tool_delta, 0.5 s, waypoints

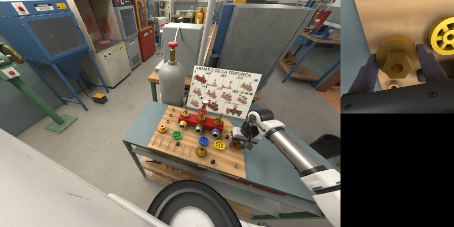R 358 560 299, 0 100 0, -97 0 24, 57. Base. Camera 606, 0 72 69, 100 0 0

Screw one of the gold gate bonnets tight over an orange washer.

R403584365500500470494 B500500500
